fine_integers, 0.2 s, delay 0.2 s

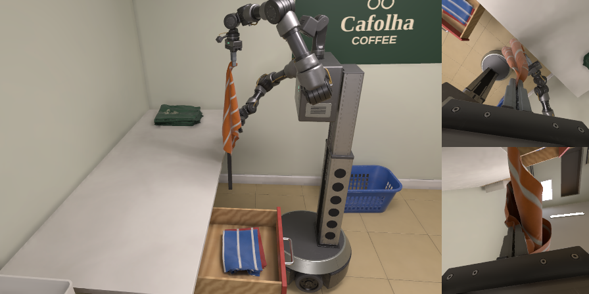R 504 -63 992, 22 98 4, -98 22 0, 2. L 469 -7 1372, -1 0 -100, 51 -86 0, 2. Base. Camera 265 1600 1723, 16 -87 -46, -99 -16 -4
50413,-6260,99230,-10212,12776,10610,183,46904,-717,137207,30309,8220,-87,194,0,0,0

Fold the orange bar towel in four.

50163,-6599,99472,-10612,13074,10446,0,46692,-304,136694,30550,7292,-88,0,-4,0,1
